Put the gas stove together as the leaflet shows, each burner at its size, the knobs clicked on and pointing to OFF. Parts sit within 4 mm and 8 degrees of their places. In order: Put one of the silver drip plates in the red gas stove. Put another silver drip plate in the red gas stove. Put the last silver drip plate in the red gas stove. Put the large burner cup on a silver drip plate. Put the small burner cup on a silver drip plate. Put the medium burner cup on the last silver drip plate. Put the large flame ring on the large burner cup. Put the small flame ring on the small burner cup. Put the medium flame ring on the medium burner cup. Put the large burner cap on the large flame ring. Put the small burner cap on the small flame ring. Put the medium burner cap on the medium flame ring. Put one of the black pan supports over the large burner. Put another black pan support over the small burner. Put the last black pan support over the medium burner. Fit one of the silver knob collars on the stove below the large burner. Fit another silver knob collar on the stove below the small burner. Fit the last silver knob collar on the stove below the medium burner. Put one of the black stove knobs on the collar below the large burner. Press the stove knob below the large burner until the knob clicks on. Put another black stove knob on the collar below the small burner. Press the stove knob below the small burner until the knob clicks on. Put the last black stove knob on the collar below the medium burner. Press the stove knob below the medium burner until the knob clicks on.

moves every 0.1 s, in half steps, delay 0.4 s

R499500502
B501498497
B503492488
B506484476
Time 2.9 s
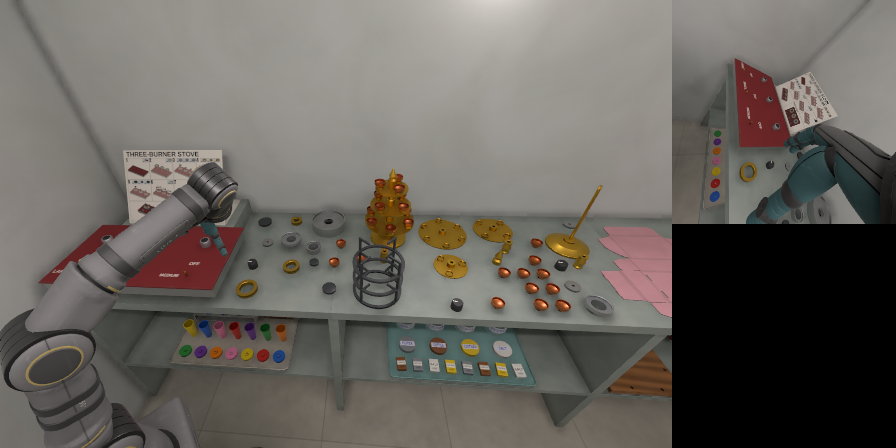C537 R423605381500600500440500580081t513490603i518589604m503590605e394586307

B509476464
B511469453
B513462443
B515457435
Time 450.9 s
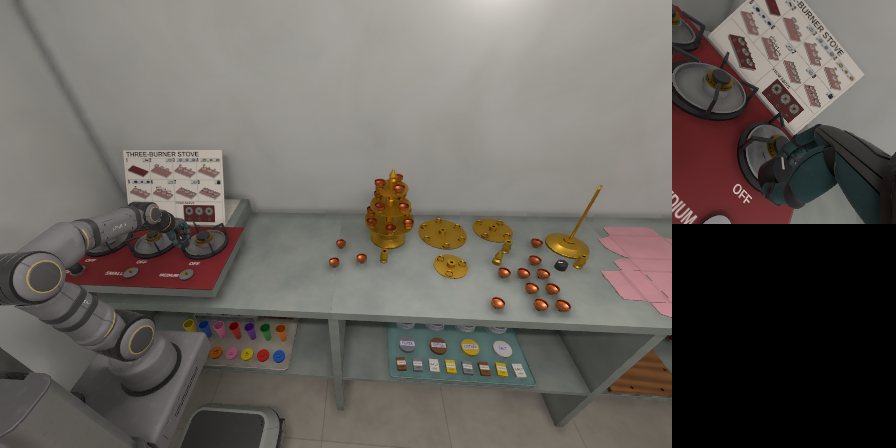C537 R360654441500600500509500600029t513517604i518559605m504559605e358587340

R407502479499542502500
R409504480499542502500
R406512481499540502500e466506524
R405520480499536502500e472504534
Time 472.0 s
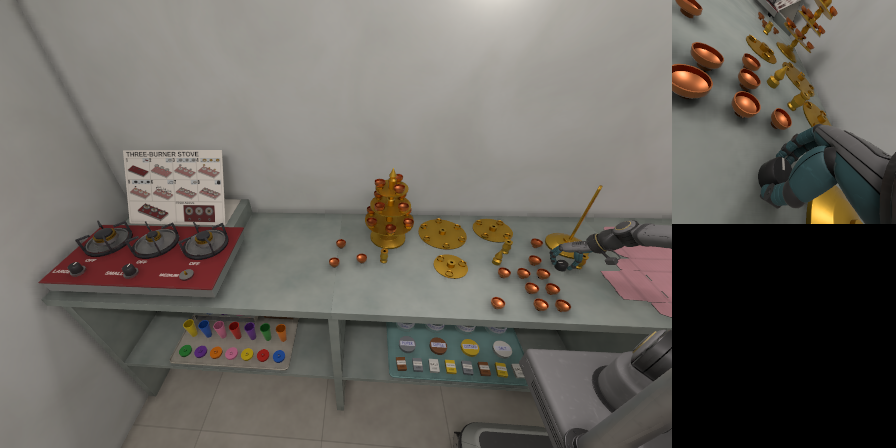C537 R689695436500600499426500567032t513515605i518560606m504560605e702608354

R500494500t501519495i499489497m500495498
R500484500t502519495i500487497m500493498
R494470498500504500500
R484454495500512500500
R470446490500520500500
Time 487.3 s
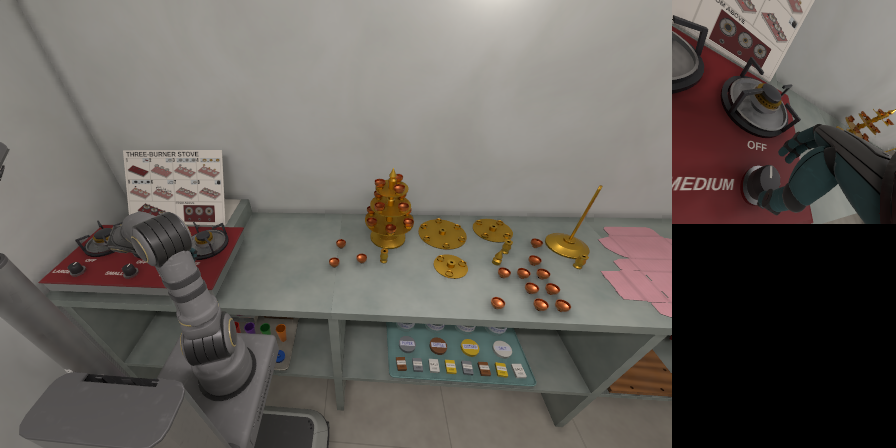C537 R364667427498600500565501576048t512509605i518569605m503569605e408588363

R505516504
R502516501
R502518501
R502522501t500501500
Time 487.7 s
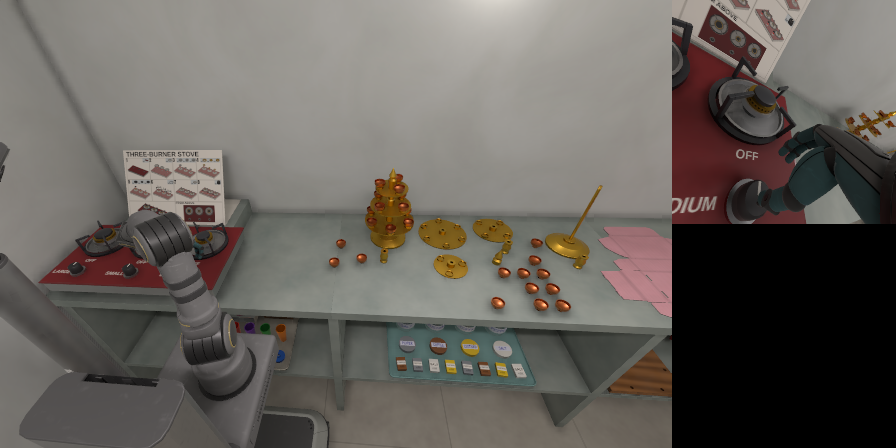C537 R368667431498600500565501576048t513509605i518569605m503570605e409588363

R502526501
R503526500
R501526498t501503501
R501524498t501504501
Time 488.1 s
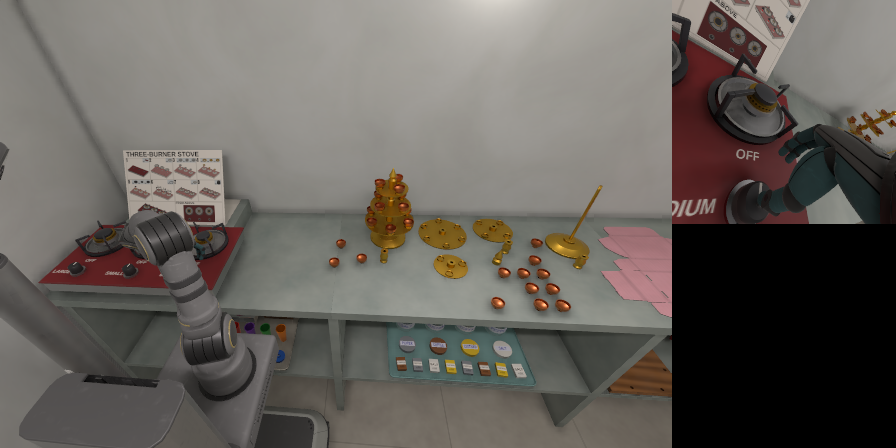C537 R368669431497600500565502576049t513508604i518569605m503570605e409588364

R501518498
R501510498t501504501
R501504498t501504501
R500496500t501504501
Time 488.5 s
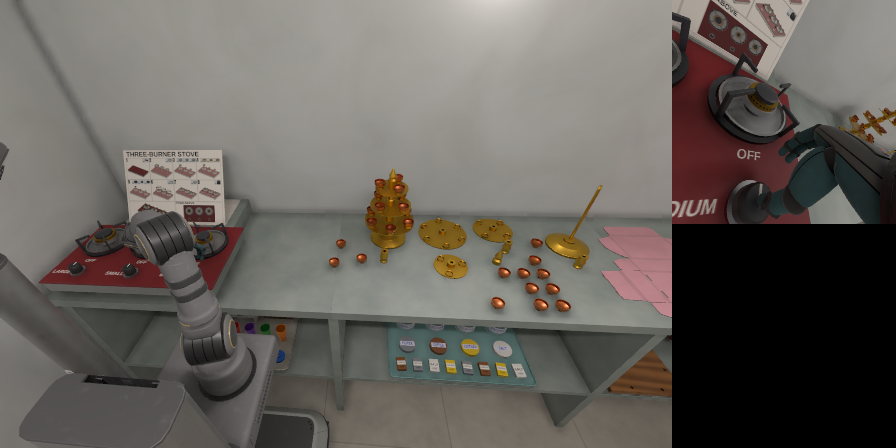C537 R368669431496600499565503576050t512507604i518570605m503570605e409588365

R502490501
R502486501
Rt500500499
Rt499498499
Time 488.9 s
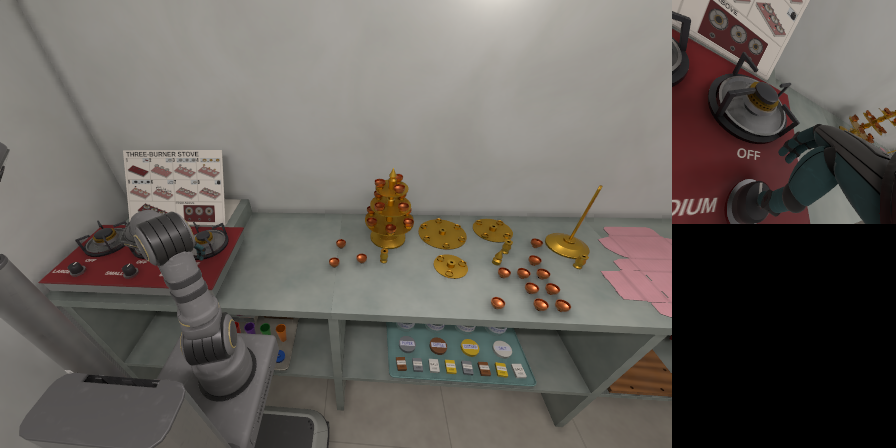C537 R368669431496600499565503576048t513509605i518570605m503570605e409588364

hold
hold
R502486501t500494500i500505500m500505500
R503470500500498500500t500489500i500510500m500511500
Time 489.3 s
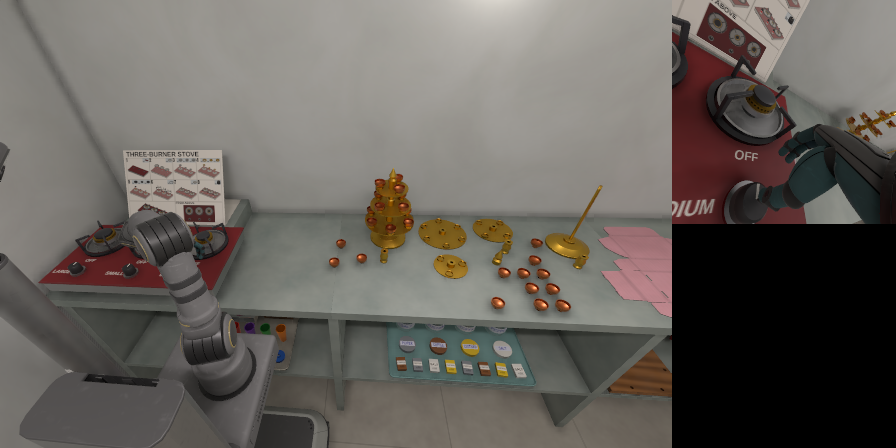C537 R368667431498600500565501576045t513511605i518570605m503570605e409588363

R503440500500494500500t500484500i500515500m500515500
R502414497500488500500t500484499i500514499m500516500
R501390496500482500500i500510499
R500380493500478500500i500505499
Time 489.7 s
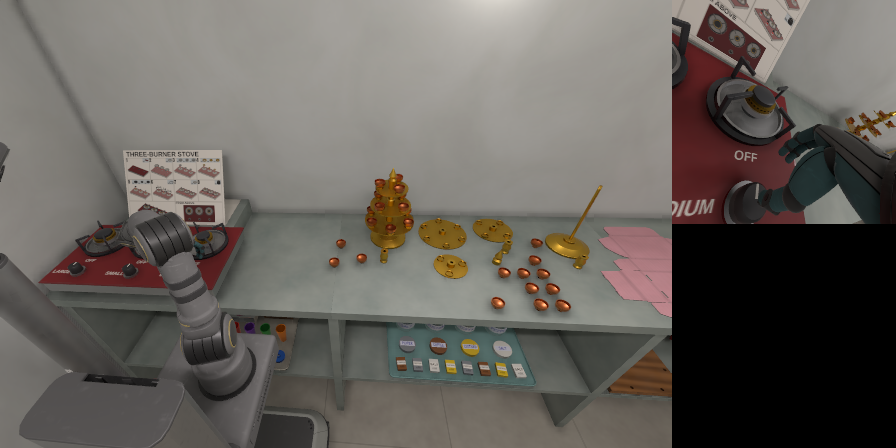C537 R368667431498600500565501576049t513509604i518570605m503570605e409587363

R502384491500480500500
R501398488500482500500
R502422491
R500444493498494499500
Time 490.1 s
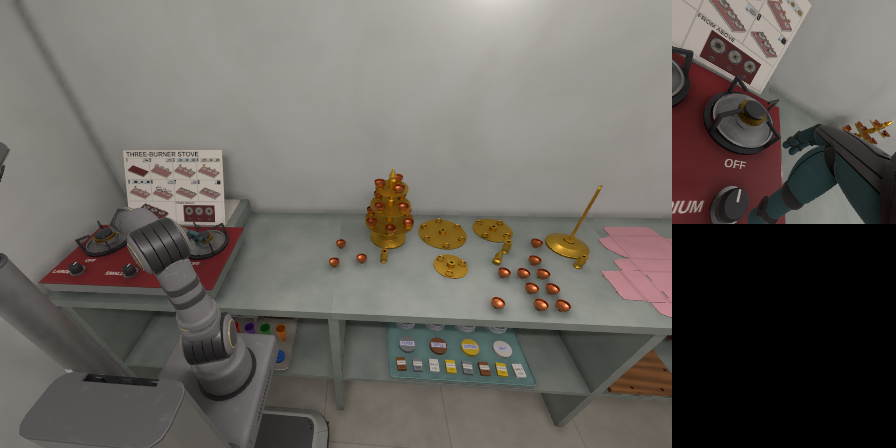C537 R368653431498600500560501580081t512491604i518587605m503588606e410586356

R501466496
R501482498
hold
hold
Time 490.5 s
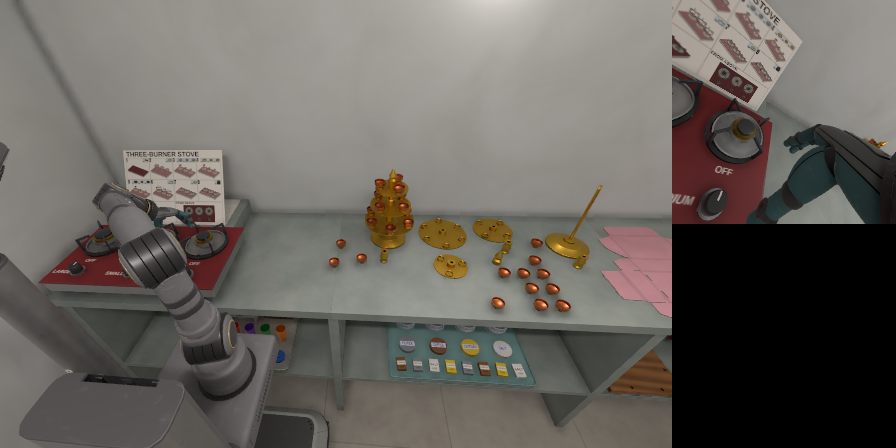C537 R368634429498600500551501586081t513490603i518589604m503590605e412585348

hold
hold
hold
hold
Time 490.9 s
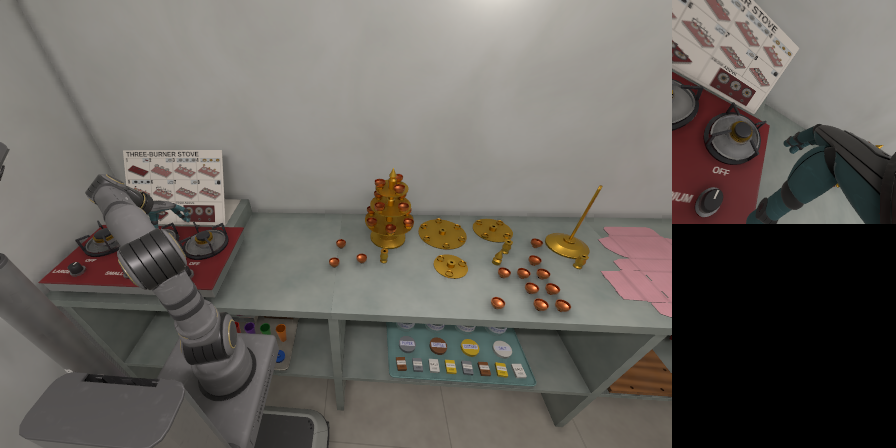C537 R368630428499600500550501587081t513490603i518589604m503590605e412585347

hold
hold
hold
hold
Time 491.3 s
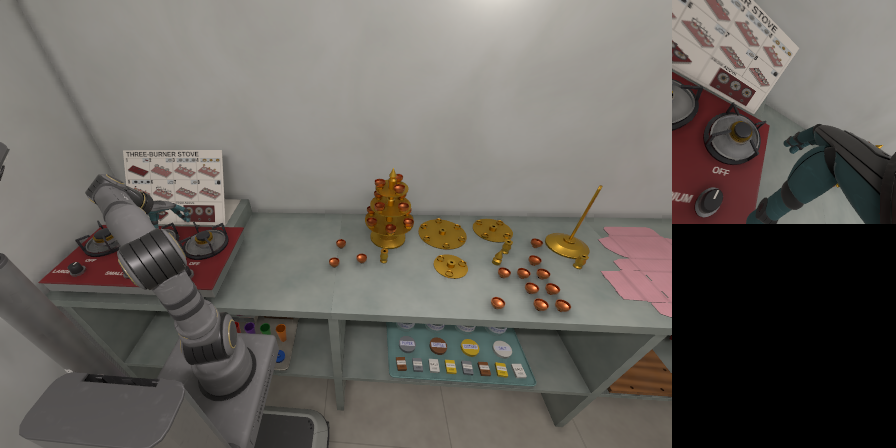C537 R368630428499600500550501586081t513490603i518589604m503590605e412585347

hold
hold
hold
hold
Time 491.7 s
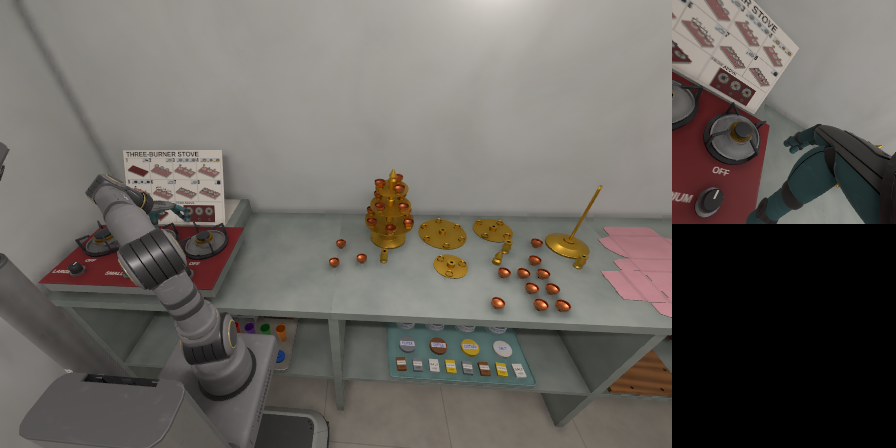C537 R368630428499600500550501586081t513490603i518589604m503590605e412585347

done
